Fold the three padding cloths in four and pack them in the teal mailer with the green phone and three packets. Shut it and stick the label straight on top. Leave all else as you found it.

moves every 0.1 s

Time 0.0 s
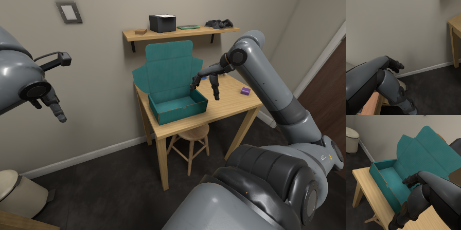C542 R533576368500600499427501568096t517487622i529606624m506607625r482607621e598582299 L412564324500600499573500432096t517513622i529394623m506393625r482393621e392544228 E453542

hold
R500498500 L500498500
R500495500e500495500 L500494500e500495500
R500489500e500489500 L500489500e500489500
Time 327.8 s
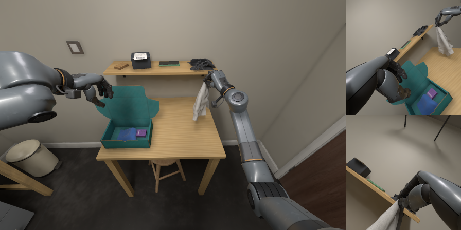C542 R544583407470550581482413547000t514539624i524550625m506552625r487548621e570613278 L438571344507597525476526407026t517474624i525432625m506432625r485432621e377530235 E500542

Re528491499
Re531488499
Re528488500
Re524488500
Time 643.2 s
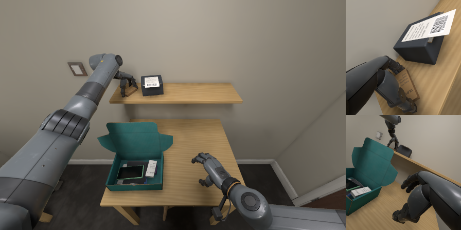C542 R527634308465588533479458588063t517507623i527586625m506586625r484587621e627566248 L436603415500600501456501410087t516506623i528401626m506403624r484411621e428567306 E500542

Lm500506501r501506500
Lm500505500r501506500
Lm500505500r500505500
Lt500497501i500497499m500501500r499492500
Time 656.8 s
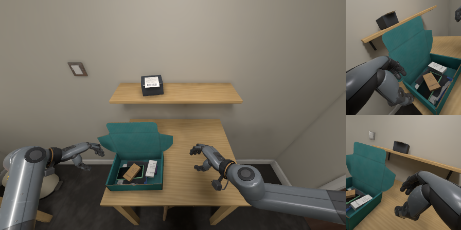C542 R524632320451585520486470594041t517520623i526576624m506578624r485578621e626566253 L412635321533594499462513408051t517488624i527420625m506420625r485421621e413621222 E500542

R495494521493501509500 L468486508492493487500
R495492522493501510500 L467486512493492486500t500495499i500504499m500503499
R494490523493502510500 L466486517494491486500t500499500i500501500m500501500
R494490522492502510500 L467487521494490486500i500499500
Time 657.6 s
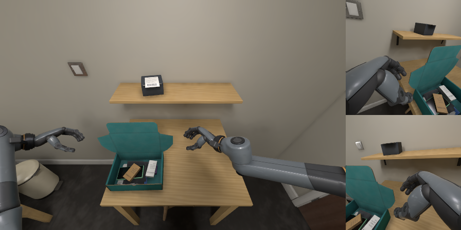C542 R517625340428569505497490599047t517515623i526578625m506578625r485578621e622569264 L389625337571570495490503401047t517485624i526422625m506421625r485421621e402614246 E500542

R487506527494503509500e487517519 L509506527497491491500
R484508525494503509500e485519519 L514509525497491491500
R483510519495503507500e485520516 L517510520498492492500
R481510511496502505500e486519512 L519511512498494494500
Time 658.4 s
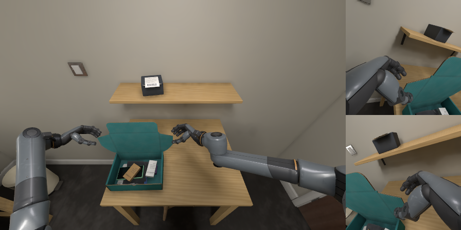C542 R501633352418557501503502600047t517515623i526578625m506578625r485578621e609584276 L404633350582558505507498400047t517485624i526422625m506421625r485421621e412619249 E500542

R481512499 L519512500
R484511499 L517511499
R488507499 L513508499
R494503499
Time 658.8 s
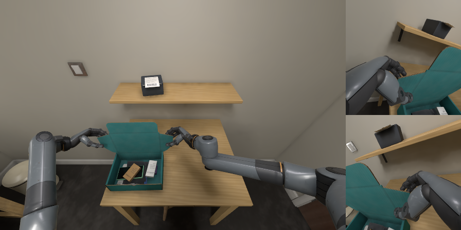C542 R494638351418558501503502600047t517515623i526578625m506578625r485578621e604590277 L411638350582558504507498400047t517485624i526422625m506421625r485421621e416622246 E500542

hold
hold
L500500500
Rt500505500i500495500m500495500r500495500 Lt500495500i500505500m500505500r500505500
hold
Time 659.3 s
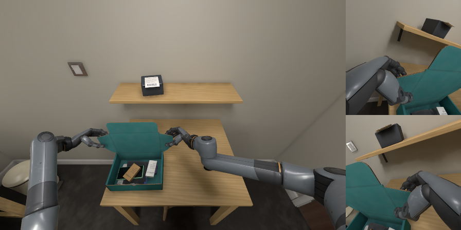C542 R494638351418558502503502600042t517517623i526575625m506576625r485576621e604590277 L411638350582558504507498400043t517483624i526424625m506424625r485423621e416622246 E500542

Ri500495500m500495500r500495500 Lt500495500i500505500m500505500r500505500
Rt500504500i500495500m500495500r500494500 Lt500495500i500505500m500505500r500505500
Ri500495500m500495500r500494500 Lt500495500i500505500m500505500r500505500
Rt500503500i500495500m500495500r500494500 Lt500495500i500505500m500505500r500505500
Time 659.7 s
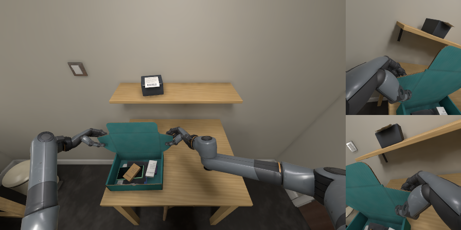C542 R494638351418558502503502600032t517522623i526569625m506570625r485569621e604590277 L411638350582558504507498400031t517477624i526430625m506430625r485430621e416622246 E500542

Rt500504500i500495500m500495500r501494500 Lt500495500i500505500m500505500r500505500
Rt500504500i500495500m500495500r501494500 Lt500495500i500505500m500505500r500505500
Rt500504500i500495500m500495500r501494500 Lt500495500i500505500m500505500r500505500
Rt500504500i500495500m500495500r501494500 Lt500495500i500505500m500505500r500505500
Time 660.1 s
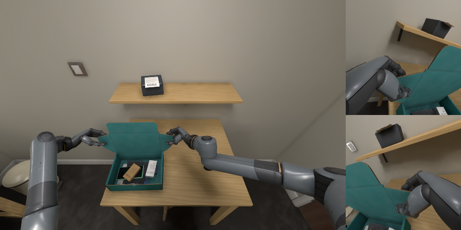C542 R494638351418558502503502600021t517526623i525563625m506564625r486562621e604590277 L411638350582558504507498400019t517472624i525436625m506436625r486436621e416622246 E500542

Rt500504500i500495500m500495500r501494500 Lt500494500i500505500m500505500r500505500
Rt500504500i500495500m500495500r501494500 Lt500494500i500505500m500505500r500505500
Rt500504500i500495500m500495500r501494499 Lt500494500i499505500m500505500r500505500
Rt500505500i500495500m500495500r501494499 Lt500494500i499505500m500505500r500505500
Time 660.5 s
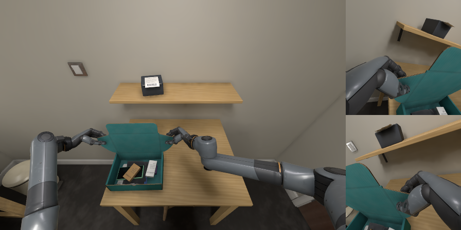C542 R494638351418558502503502600011t517530624i524557625m506557625r487555621e604590277 L411638350582558504507498400007t517465624i524442625m506442625r486442621e416622246 E500542

Rt500505500i499495500m500495500r500499500 Lt500498500i499506500m500505500r500505500
Rt500505500i499495500m500495500 Lt500500499i499506500m500505500r500505500
Rt500505500m500496500r500501500 Lt500496499i500501500m500500499r501506500
Rt500505500 Lt500491497i500502498m500500499
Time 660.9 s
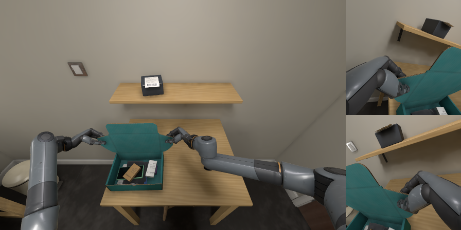C542 R494638351418558502503502600001t517536624i524553625m506553625r487554621e604590277 L411638350582558504507498400002t517465624i524447625m506446624r487447622e416622246 E500542

Rt500501499i500498499r500499500 Lt501487497i500503498m500500499r500502499
Rt500504498i500495498m500497498r500499499 Lr500503498
Rt501508497i499493497m500496497r500498499 Lt501489497r500504498
Rt501509497m500497498 Lr500504498
Lt501491497i500504498m500501499
hold
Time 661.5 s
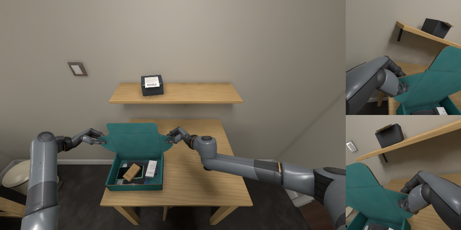C542 R494638351418558502503502600000t517537623i524552624m506552624r487553620e604590277 L411638350582558504507498400000t517462624i524447624m506446624r487446621e416622246 E500542

Lr500503499
Lm500501500
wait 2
R500500497500505500500e500504496 L500500497500494500500
R500500493500511500500e499510492 L500500493500489500500
R499499490500513500500 L501500490500487500500
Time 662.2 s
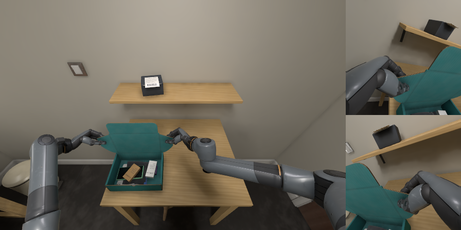C542 R494638350419558508511502599000t517537623i524552624m506552624r487553621e604592275 L411638348581558511515498401000t517462624i524447624m506446624r487446622e419624242 E500542

R498499491500513500500 L502500491500487500500
R498500492500513500500 L502500492500487500500
R497500493500513500500 L503501493499487500500e515505479
R495499492500512500500i500496499 L503501492499487500500e509503475
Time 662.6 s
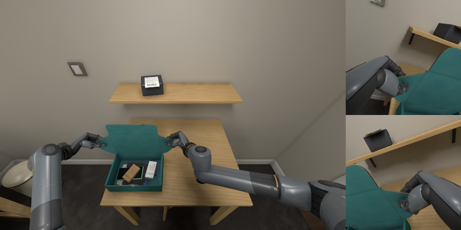C542 R493638347422558524530501595000t516536623i524551624m506553625r487555621e601599272 L412638346577558527534498406000t517462624i524447624m506445624r487445622e426627233 E500542

R494499491500512501500 L504501492500488500500e506501473
R493500491500513501500 L506501492500488500500e507500474
R492500492500513500500 L507501493500487500500e508499476
R491500493500512500500 L508501494500487499500e510499478
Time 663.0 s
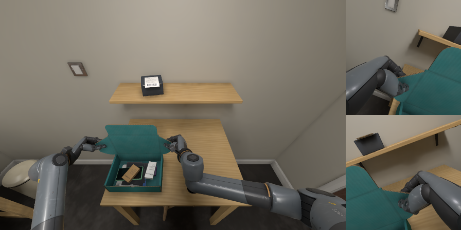C542 R492638345428558538548501588000t516537623i524551625m506553625r487555621e596606270 L412638343570559541551499414000t516461624i524447624m506445624r487445622e429627222 E500542

R491500494500512500500t503507498r500496498 L509501495500488499500e512499481
R490500494499513501500 L510501496500488499500e514500484
R490500494499513501500 L511501496500488500500e517500486
R490500494500512500500 L511501496500488500500m500503499e519500489
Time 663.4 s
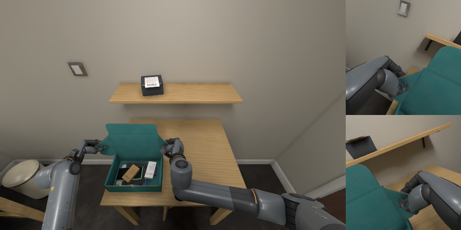C542 R490638343437558551564501577000t517537623i524553625m506553625r487553620e587612268 L415638341561559554567499426000t517461623i524445624m506445624r487447621e435626214 E500542

R490500495500512500500i499493498r500499500 L511502497500488500500i500505499e522500491
R489500496500512500500i499493497r500501501 L511502497500488500500e525500494
R489500496500512500500 L511502498499488499500e527500496
R489500497500513500500 L511502498499488499500e528499498
